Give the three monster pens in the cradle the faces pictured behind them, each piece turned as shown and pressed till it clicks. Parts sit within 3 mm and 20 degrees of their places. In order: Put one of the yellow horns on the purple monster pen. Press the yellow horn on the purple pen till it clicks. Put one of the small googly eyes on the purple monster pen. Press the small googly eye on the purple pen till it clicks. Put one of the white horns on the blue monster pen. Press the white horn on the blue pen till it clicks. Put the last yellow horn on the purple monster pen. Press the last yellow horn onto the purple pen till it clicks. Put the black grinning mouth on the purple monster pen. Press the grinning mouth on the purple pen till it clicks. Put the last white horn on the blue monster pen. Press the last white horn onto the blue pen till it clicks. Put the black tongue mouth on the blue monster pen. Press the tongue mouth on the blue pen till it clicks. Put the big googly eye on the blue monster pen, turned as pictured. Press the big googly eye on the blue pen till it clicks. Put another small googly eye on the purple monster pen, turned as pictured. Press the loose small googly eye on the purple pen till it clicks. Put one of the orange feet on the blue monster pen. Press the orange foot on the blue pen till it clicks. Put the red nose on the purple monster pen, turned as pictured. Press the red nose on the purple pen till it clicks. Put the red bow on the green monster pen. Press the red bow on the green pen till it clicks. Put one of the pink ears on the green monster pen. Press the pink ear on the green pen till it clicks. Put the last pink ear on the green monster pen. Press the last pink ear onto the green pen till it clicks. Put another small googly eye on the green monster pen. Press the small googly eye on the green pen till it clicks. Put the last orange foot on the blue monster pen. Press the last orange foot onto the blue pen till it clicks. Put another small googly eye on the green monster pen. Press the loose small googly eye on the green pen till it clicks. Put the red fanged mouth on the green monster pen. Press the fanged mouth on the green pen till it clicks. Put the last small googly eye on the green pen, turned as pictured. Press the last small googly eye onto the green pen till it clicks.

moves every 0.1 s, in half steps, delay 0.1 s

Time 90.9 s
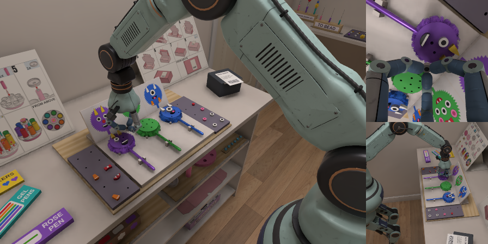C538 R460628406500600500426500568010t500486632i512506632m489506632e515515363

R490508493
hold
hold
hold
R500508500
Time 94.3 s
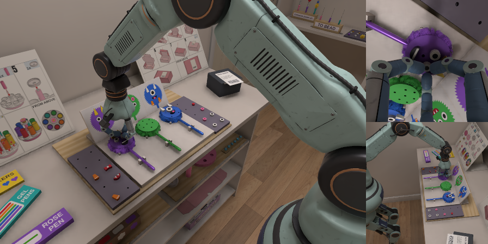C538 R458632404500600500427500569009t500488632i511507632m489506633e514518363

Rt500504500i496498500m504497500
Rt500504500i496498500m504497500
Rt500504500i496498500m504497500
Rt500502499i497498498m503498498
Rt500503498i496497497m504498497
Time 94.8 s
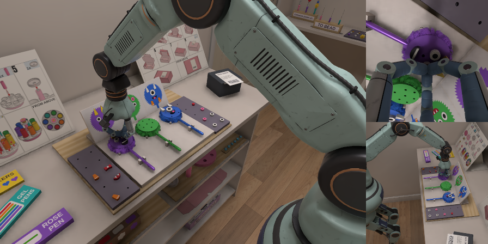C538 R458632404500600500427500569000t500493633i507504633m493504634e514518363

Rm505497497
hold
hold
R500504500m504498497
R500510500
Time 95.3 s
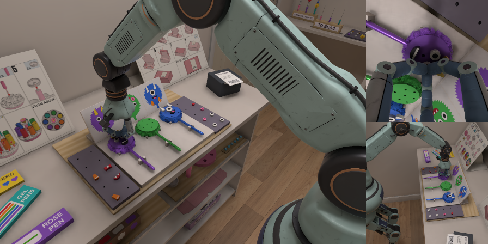C538 R458632404500600500427500569000t500493633i507504633m494504634e514518363

R500514500
R500518500t500506496i492495494m508495494
R500522500t500513491i483490486m517490485
R501526498t500519484i476486475m524486475
R501526498i477487476m524486475
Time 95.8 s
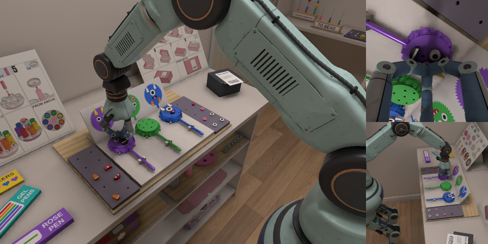C538 R458633405499600501427499569000t500494631i506503631m494503631e513518364

Rt500518486m524486476
Ri477487477
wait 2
R500500494t500515488i480488480m521488480
R496476486t500503495i492495491m509495491
R484470457t500489501i507504499m493504499
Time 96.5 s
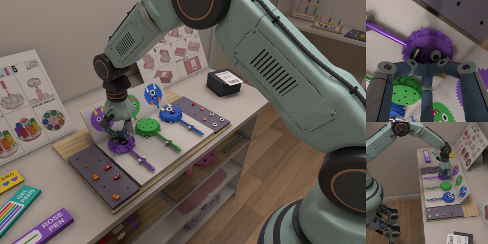C538 R458632404500600500427500569000t500494631i505503631m494503632e514518364

R474478427t500484503i513508502m487508501
R465490410t500486503
R463498403
R465504403500502500500
R466512408
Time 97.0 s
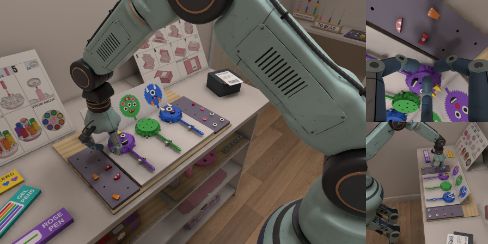C538 R450629383500600500427500569026t500478633i518511633m482511632e512513354

R473526425
R481538446t500501500
R488538471
R497532489
R499518497
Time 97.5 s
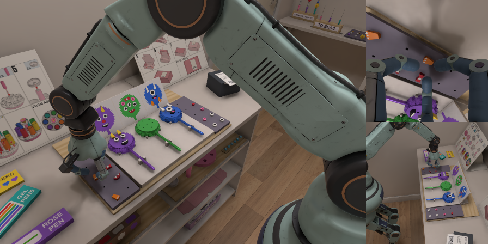C538 R444636368500600500428500569027t500479633i518511633m481511633e506516347

hold
hold
hold
R500510500t500505500i495497500m504497500
R501520498500498500500
R501520498t500505500m504497500
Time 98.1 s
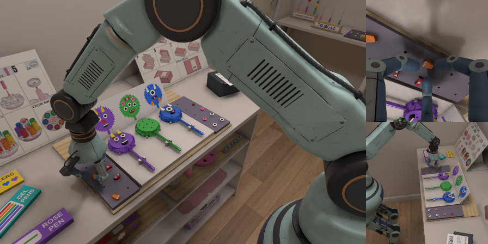C538 R444639368500600500428500569022t500481633i517510633m483510633e504518347

R500514500t500504500i495497500m504498500
R500508500t500504500i495497500m504498500
Rt500504500i495497500m504498500
Rt500500499i500499499m504498500
Rt500501499i498498498m502499499
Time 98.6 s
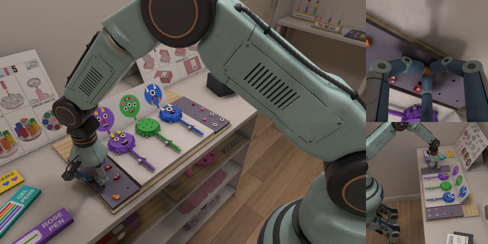C538 R444642367500600500427500569011t500487633i511507634m488507633e503519347

Rt500503497i495497495m504498496
Ri493497496m504498496
Rt500504498
R500494500
R500482500m505498497
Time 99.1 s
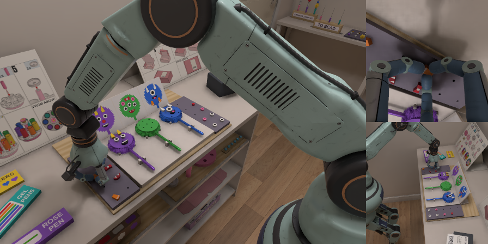C538 R444642367500600500427500569010t500487632i511506633m488507632e503519347

R501466503
R506446508
R518438522497500501500
R540450548
R559472573497500501500
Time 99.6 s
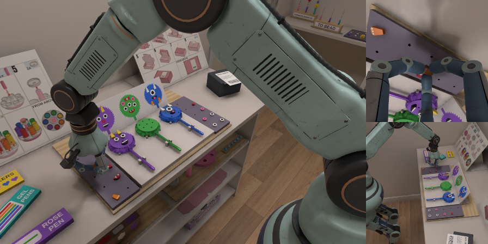C538 R447630371499600499427500569010t500488632i511506633m488507632e511511348

R568488584497502501500
R570498585497502501500
R570500585497500503500
R570500585
R572500585499502502500
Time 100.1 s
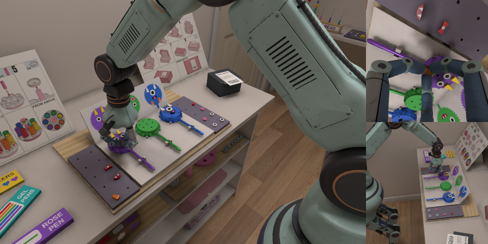C538 R466627393496600497428500569010t500488632i511506633m488507632e521507359

R570500585499502502500
R570500585497500501500
R570500585497500501500
R568500584499502504500t500502499i493497495m506498496
R569502582
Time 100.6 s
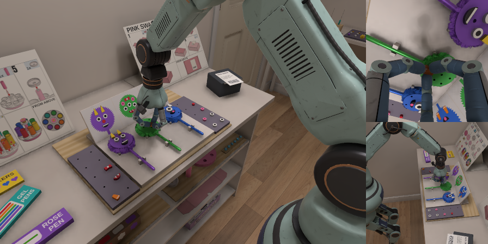C538 R485627416494600495428499570010t500488632i511506633m488507632e530508371

R571502583499500502500
R566500579497500501500
R558502570497500501500
R544506555499500502500
R529512534
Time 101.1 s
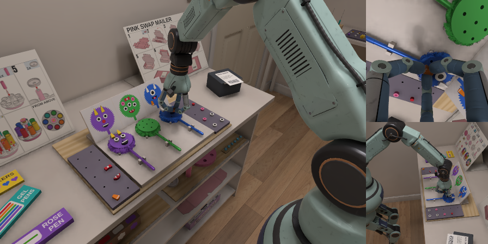C538 R501628435492599493428499570010t500488632i511506633m488507632e537511380

R516514517
hold
hold
R500500500
hold
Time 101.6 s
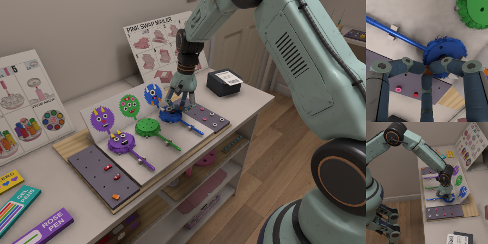C538 R505630440491599493428499570010t500488632i511506633m488507632e539514383

R500504500
R499510497
R499514497
R499514502
R499510502t500501500m507498496
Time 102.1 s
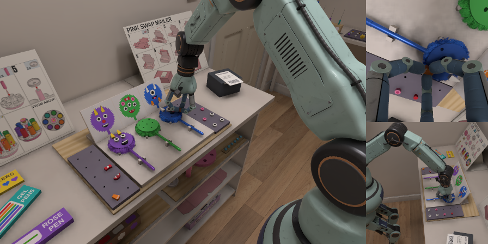C538 R505632440492599493428499570010t500488632i511506633m488507632e538515384

R500508500
R500506500
R500504500
hold
hold
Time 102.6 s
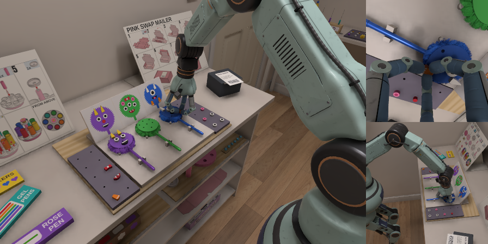C538 R505634440492599493428499570010t500487633i511506633m488506632e538516384

Ri493498496m506499496
Rt500501500i497499499m502499499
Rt500499500i501500500m499500500
Rt500497500i503501500m497501500
hold
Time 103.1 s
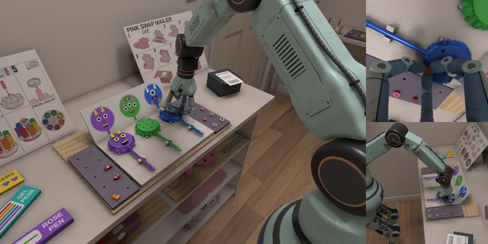C538 R505634440492599493428499570011t500486633i512506634m488507632e538516384

hold
Ri501501500m500501500
R500494500507500492500
R499488497514500483500
R497490497510500486500
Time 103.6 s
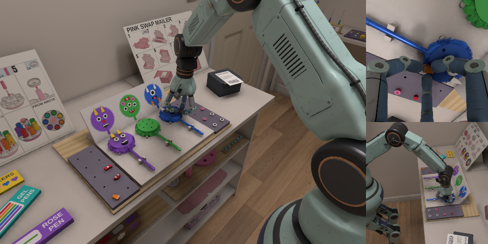C538 R505633440496600496428499570016t500484633i514508633m486508632e538516383

hold
R499500502501500498500
hold
hold
R499498502t500504500i496498499m503498500
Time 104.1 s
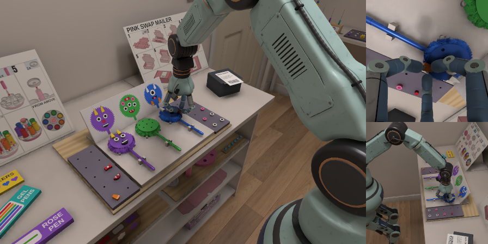C538 R505632440500600500429500570016t500484633i514508633m486508632e536514381

R499500504t500505500i495497499m504497500
R497500503t500505499i495498499
R495500503t500505500i495498500m504498500
R496500505t500505500i496498500m504498500
R497502503t500504500i496498500m504498500
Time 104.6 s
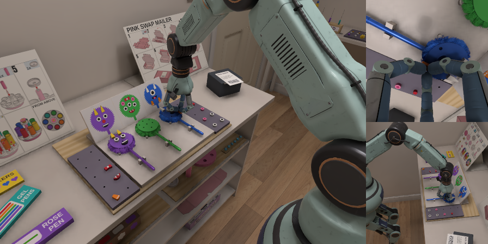C538 R504632441500600500429500570004t500491633i508505633m491505633e536515382

Rt500505500i496497500m504498500
Rt500501499i499499499m501500499
R499504502t500503498i496498497m504498497
R499510502t500507495i492495493m508495494
R500512500t500514490i483490485m517490486
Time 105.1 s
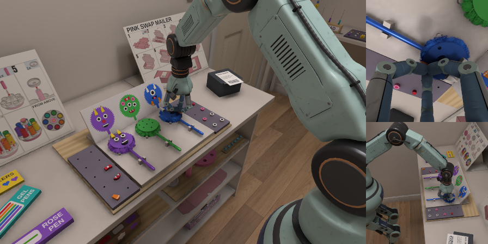C538 R504632442500600500429500570000t500493633i507504633m493505633e535516382

R500514500t500519484i476486475m523486476
R502514501t500519484i476486475m523486476
Rt500518485
Ri477486476
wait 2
R500518500
R500522500
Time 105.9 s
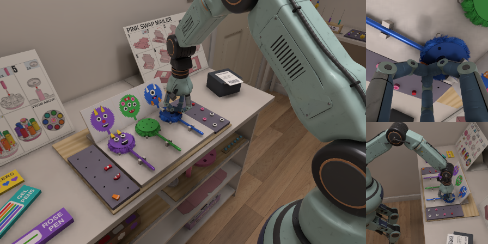C538 R503633442500600500428500570000t500495631i506504631m495504631e535516382

R502526501
R502528501
hold
hold
R501502503t500515487i479488479m520488480
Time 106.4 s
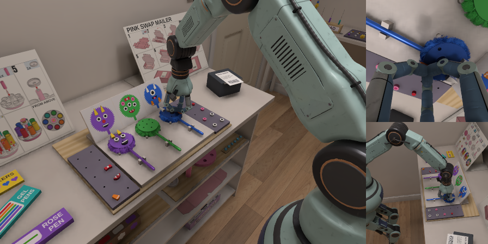C538 R503633441500600500428500570000t500495631i506504631m495504631e535516382

R506480508498498499500t500504495i491495491m508495491
R524472537500496500500t500490501i506503499m493503499
R543476564502494501500t500485502i512507501m488507501
R553492579500492500500
R552508583500492500500t500493501
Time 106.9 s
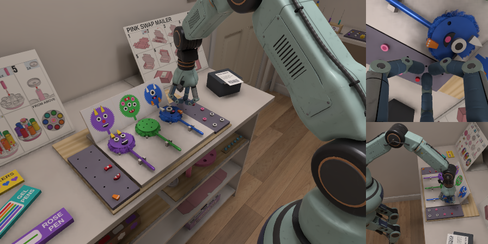C538 R510629451500600500426500567014t500484633i512507631m488507631e538517385

R543526570500492500500
R531538549500494500500
R516538528
R507532511502498501500
R502518501
